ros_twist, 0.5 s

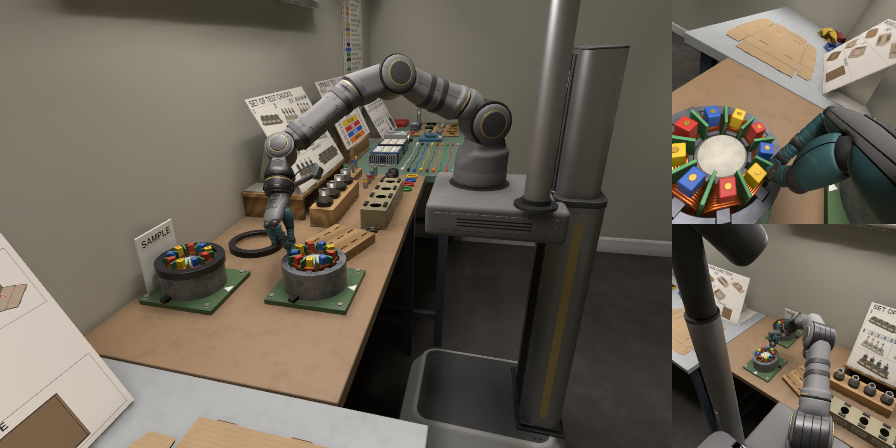R 421 422 907, -29 4 -95, 14 99 0, 0, tips 13 32 104, 14 43 105, 5 38 53. Base. Camera 76 1114 1274, 30 -87 -38, -95 -31 -5

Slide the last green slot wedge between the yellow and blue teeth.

twist: {linear: {x: 0.011, y: 0.002, z: 0.003}, angular: {x: 0.00, y: 0.00, z: 0.00}}
gripper: {position: 0.000}
thumb: {thumb_x: -0.004, thumb_y: -0.026, thumb_z: 0.008}
index: {index_x: -0.001, index_y: 0.011, index_z: 0.005}
middle: {middle_x: 0.000, middle_y: 0.000, middle_z: 0.000}
cmd_vel: {linear: {x: 0.000, y: 0.000}, angular: {z: 0.000}}
